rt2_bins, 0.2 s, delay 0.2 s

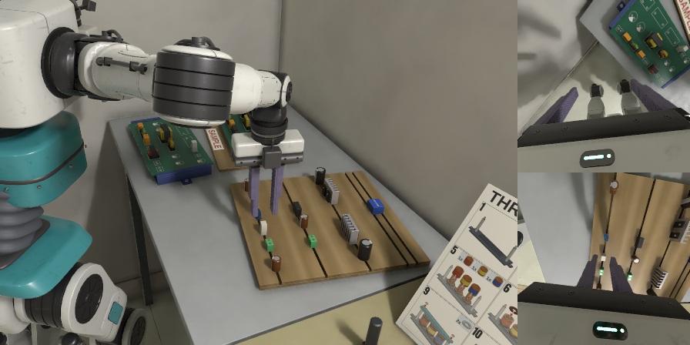R 130 -502 77, 0 1 -100, 43 -90 0, 30. L 345 22 176, 0 0 -100, 0 -100 0, 128. Base. Camera -607 -643 643, 82 17 -54, 23 -97 3

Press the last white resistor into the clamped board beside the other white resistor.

0 128 128 126 128 128 128 196 128 128 128 128 128 128 0 128 128 128
